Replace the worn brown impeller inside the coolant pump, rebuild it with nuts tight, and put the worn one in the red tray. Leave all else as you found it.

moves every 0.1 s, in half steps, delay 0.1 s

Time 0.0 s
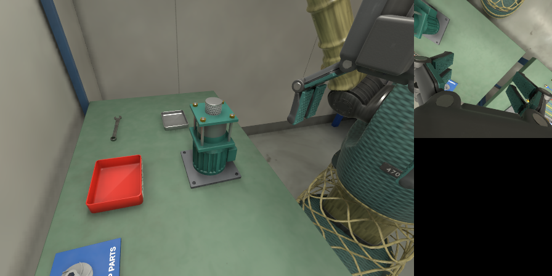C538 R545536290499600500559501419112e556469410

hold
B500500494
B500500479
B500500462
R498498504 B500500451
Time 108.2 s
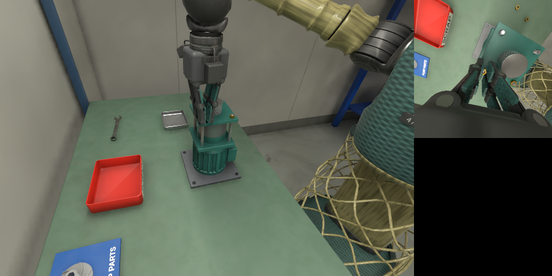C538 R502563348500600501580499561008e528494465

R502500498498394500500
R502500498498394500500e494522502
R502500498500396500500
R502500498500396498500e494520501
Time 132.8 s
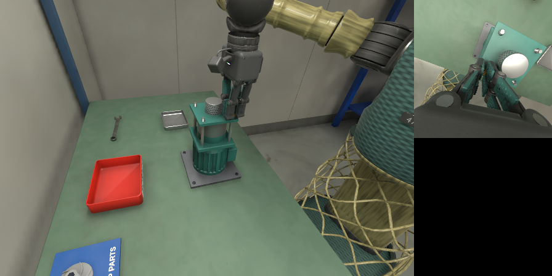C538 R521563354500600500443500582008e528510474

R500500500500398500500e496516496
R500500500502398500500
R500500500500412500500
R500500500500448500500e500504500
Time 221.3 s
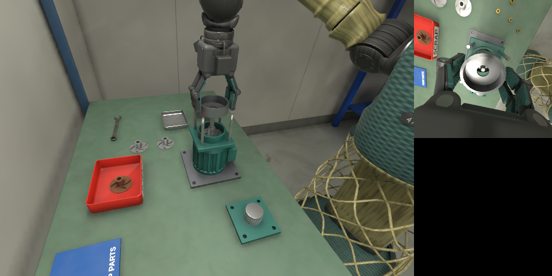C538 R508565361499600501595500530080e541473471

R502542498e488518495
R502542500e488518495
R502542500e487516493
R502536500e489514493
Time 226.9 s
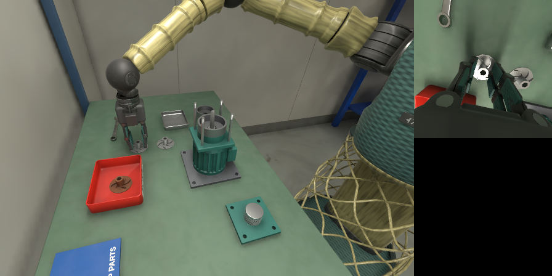C538 R446611379500600501595500530032e522503457

hold
R502500500500500500468
hold
hold
hold
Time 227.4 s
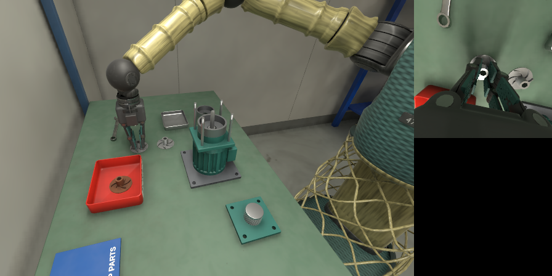C538 R446611379500600501595500530015e522503457

hold
hold
R500484498e502500506
R500458498e507488509
R502424498e513470513
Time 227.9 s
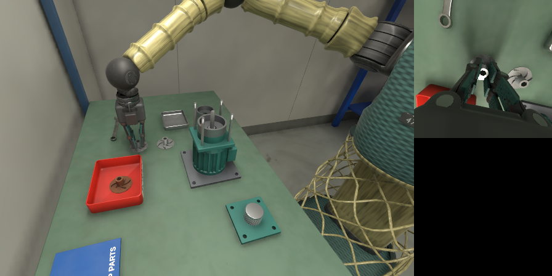C538 R446608379500600501595500530015e523502458

R506394498e519454514
R514382497e521452516
R522378494e526450518
R533384489e526452518
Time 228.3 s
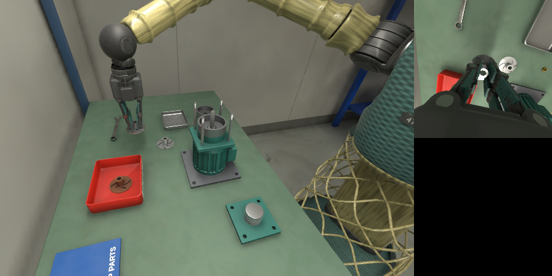C538 R448584379499600500595500530015e528492462

R545390486e528454520
R557402481e528456520
R568416478e528460520
R582428473e528462520
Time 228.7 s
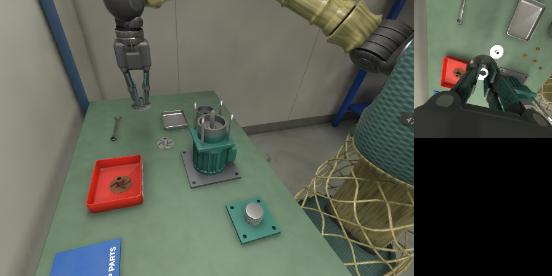C538 R460563375499600500595501530015e534482467

R596440470e530464520
R606454467e528468518
R614466466e526472518
R617478464e521476514
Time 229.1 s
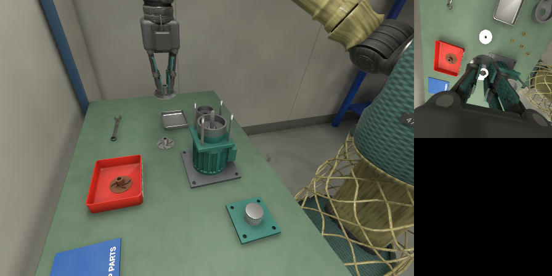C538 R481553368499600501595501530015e540475472

R617488464e519478508
R608502467e514482503
R590512472e508488497
R565524480e500496496
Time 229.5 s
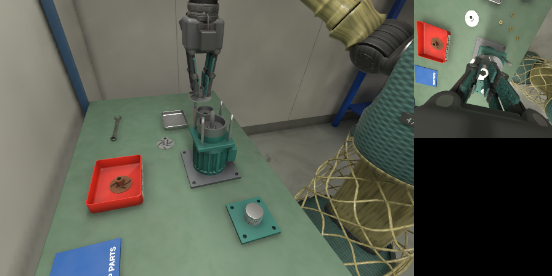C538 R504553362499600501595501530015e544471473

R533532489e494504497
R512530495e492508497
Re496506498
R502502500
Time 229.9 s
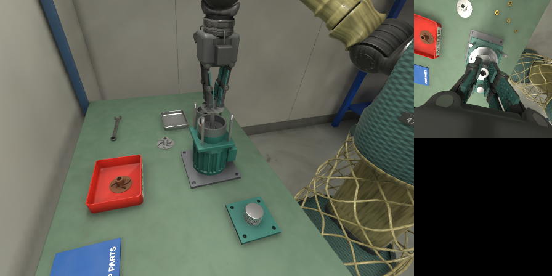C538 R508558360500600501595500530015e543472472

hold
hold
R500502500
R502506500
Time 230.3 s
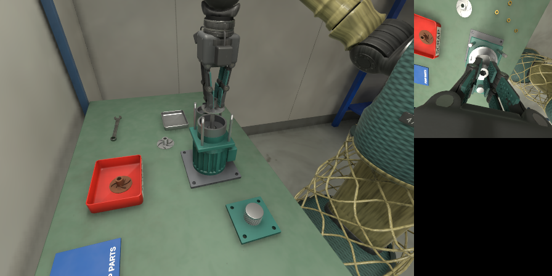C538 R508558360500600500595500530015e543472472

R502512500
R502516500500498500500
R500516498500490500500
R500512498500482500500
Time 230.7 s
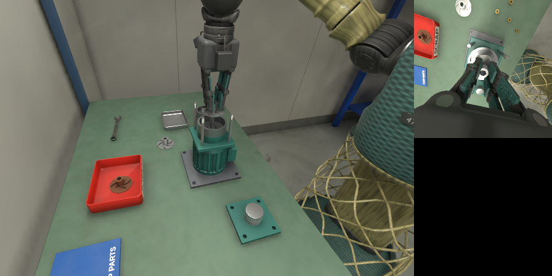C538 R508561360500600501594500533015e542473472

R502506500500486500500
hold
hold
R502516498
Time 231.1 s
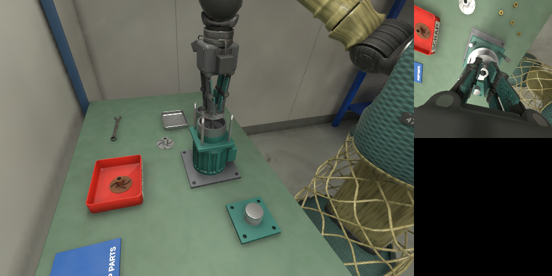C538 R508562361500600500592500539015e541473472

R502532498e490514495
R502544500e488518495
R502544500500500500500e488516495
R502538500e490514495
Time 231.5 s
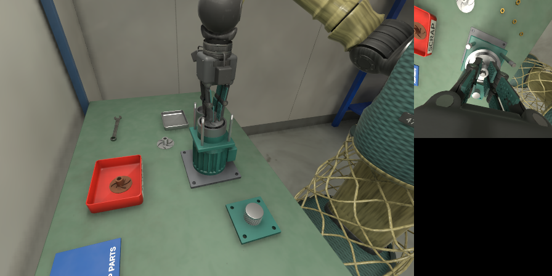C538 R508571361500600501592500539015e539476471

R502528500500502500500
R502514498500510500500
R502504498500518500500
R502504500500514500500
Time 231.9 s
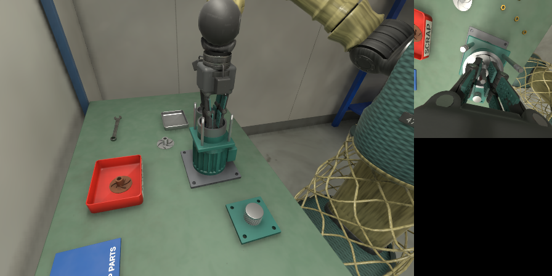C538 R508574361499600501595500532015e538477470

hold
hold
R500504500500500500510
R500504500500500500507
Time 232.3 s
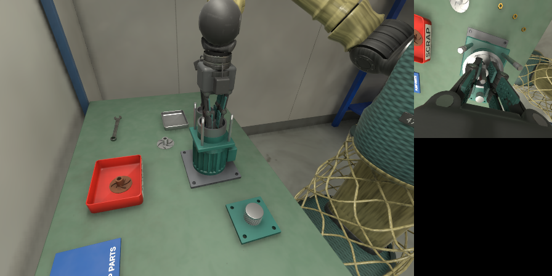C538 R508574361499600501595500530019e539477470

hold
hold
R502494498
R502470498
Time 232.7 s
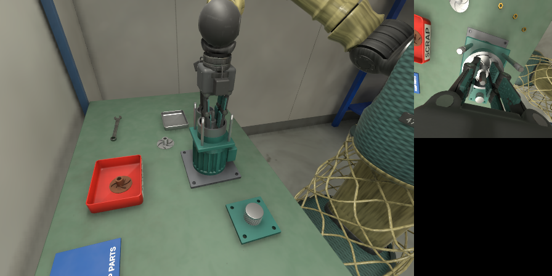C538 R508574361499600501595500530022e539477470

R500444500e513486509
R500426500e517482511
R500420502e521478514
R500434522e524488526
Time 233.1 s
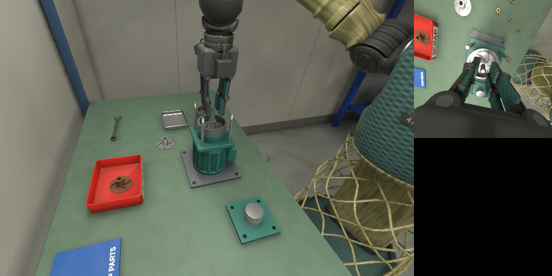C538 R508560361499600500595501530022e542473472

R498452548e528504550
R497474585e535528577
R495490613e545548601
R494502625e549566608
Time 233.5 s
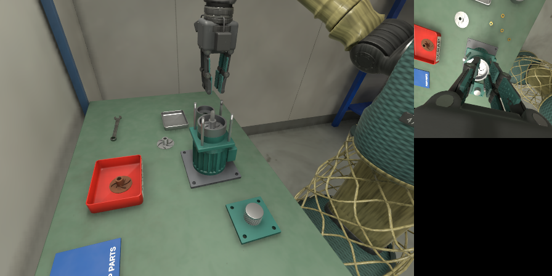C538 R508553377499600500595501530022e550478489

R493506627e553578608
R494514625e552588598
R494522623e554598592
R494532619e551610582
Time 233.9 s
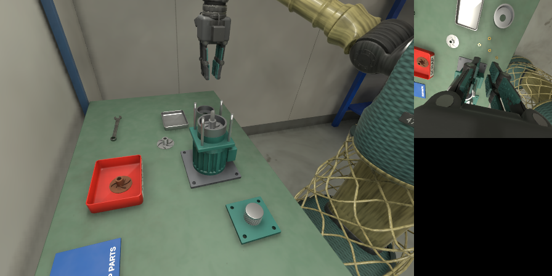C538 R506556404499600500595501530022e562497511

R494542615
R495556605e545628558
R496566593e546628550
R497578579
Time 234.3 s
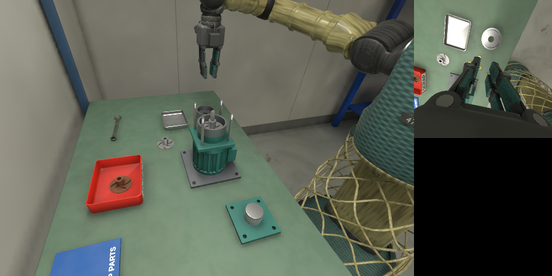C538 R505567427500600500595500530022e573525525

R499586562
R500594542
R498596528
R499582514
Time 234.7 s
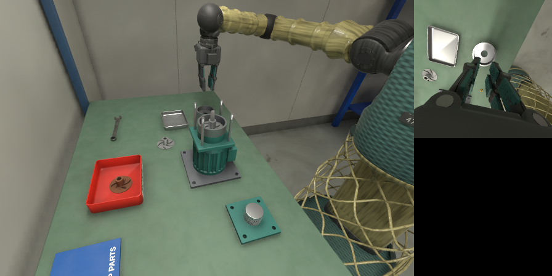C538 R504587438500600500595500530022e580543530

R502562506502500500500
R502534500
hold
hold
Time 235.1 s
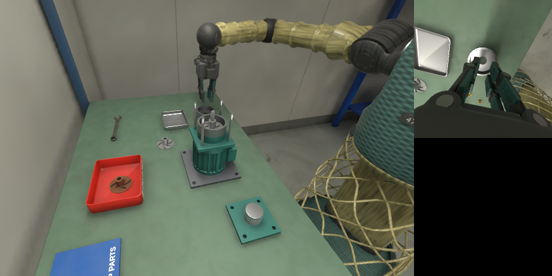C538 R504596439500600501595500530022e581545530

hold
R500508500500500500540
R500516500500500500540
R502520498500500500540
R502518498500500500540
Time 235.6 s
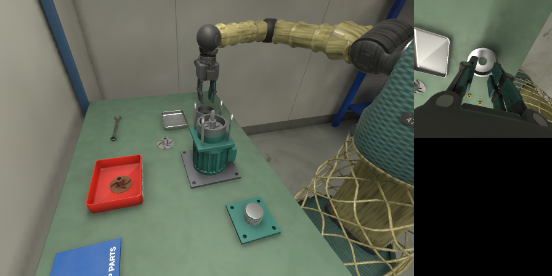C538 R504598439500600501595500530056e582545530

R502518498500500500534
R500518500
R500520500
R500520498
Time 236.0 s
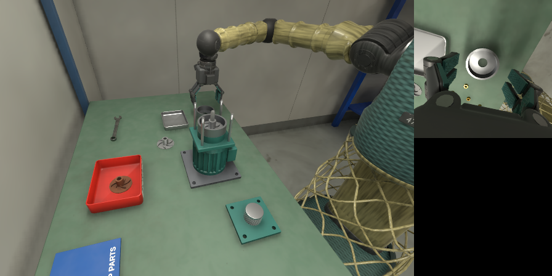C538 R504602439500600501595499530098e582545530

R500520498
R502518498
R502518500
R502520500
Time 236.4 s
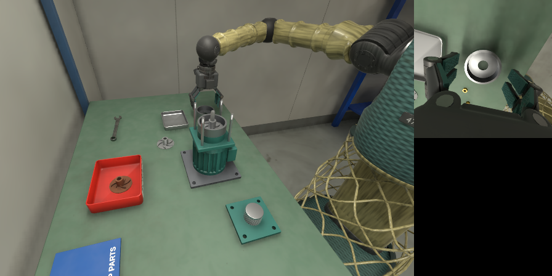C538 R504607438500600501595499530098e581545530

R500520500
R500518498
R500518498
R500518500
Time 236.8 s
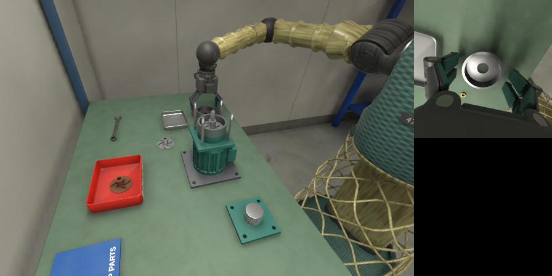C538 R504611439500600501595499530098e581544530

R502512500
hold
hold
hold
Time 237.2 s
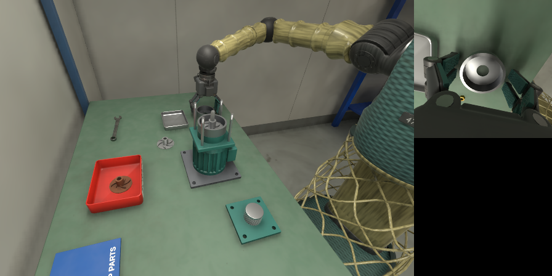C538 R504613439500600501595500530098e581544530

R500498500500500500460
R500498500500500500460
R500498498500500500460
R500500498500500500460
R502500500500500500490
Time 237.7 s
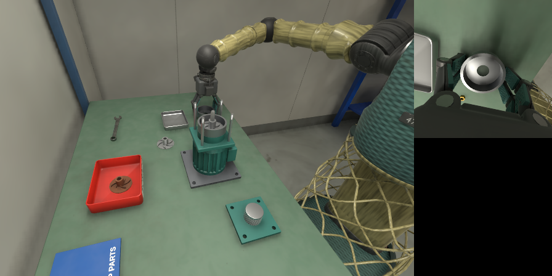C538 R504613439500600501595500530080e581544530

R502500500500500500490
R500484500500500500490
R500458498
R502426496
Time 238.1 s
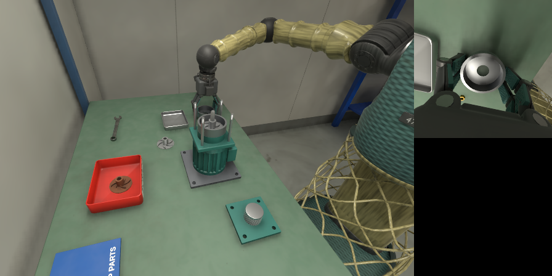C538 R504611439500600501595499530080e582545530

R501398492
R503380484
R502378476
R503386462
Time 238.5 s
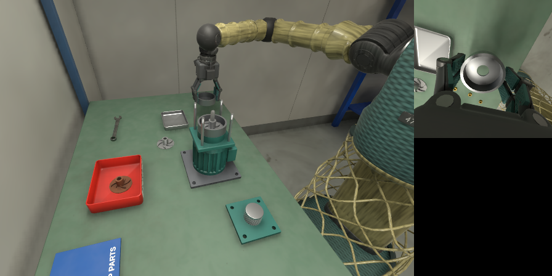C538 R504590437500600500595500530080e579540529

R504394448
R505404435
R504418427
R505428413
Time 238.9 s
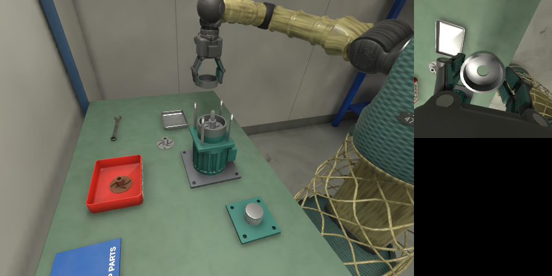C538 R505569426500600501595499530080e570520523

R506436399e451394444
R507446389
R506458383
R504470379
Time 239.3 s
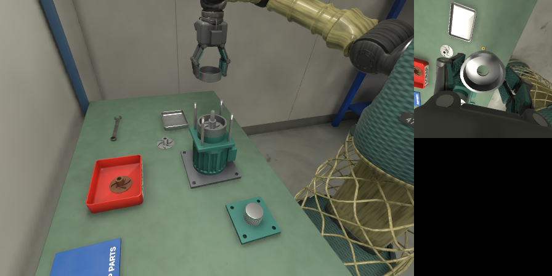C538 R506557404500600501595499530080e559496508

R506480377e446414402
R507486373e447426398
R508492375e451434396
R507502389e456450403
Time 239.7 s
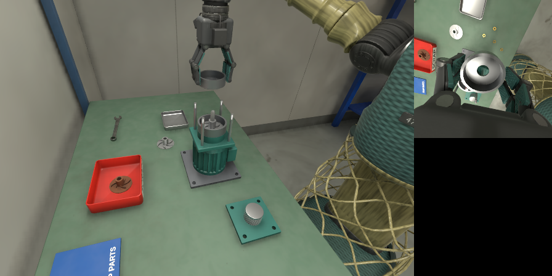C538 R507554378500600501595499530080e548479486

R506514407e463468419
R505526437e471486442
R501532468e481500469
R501526490e491506489
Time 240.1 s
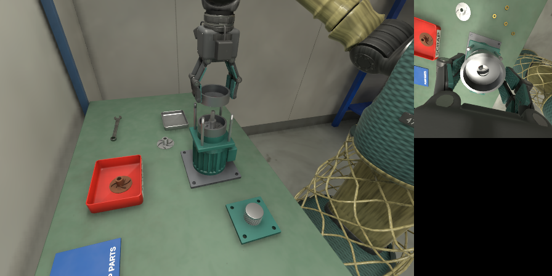C538 R508558361500600501595499530080e542474473

R500512498e496506498
hold
hold
hold
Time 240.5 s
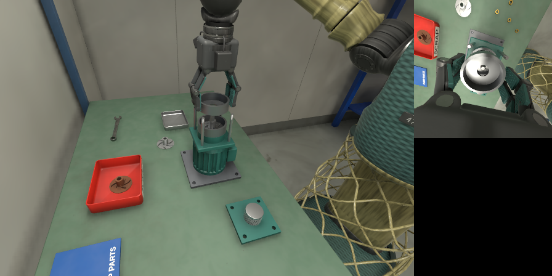C538 R508560361500600501595500530080e541475473

R502500500
R502504500
R502516500
R502528500
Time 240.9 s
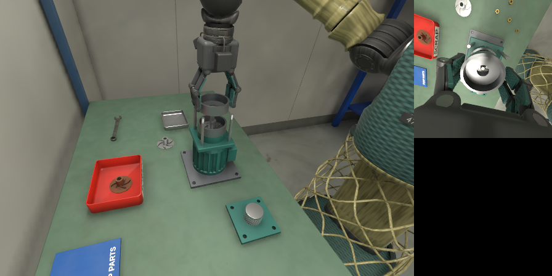C538 R508562361500600500595500530080e541476473

R502536500
R502538498
R502532498
R502524498e492514499
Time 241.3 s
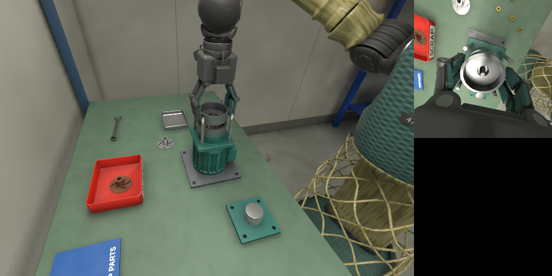C538 R508570361500600501595500530080e539477471

R500510500
hold
hold
R500506500500500502518
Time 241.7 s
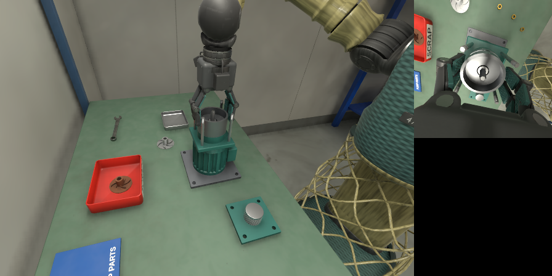C538 R508572360500600500595500530080e538479472

hold
hold
hold
R502484500
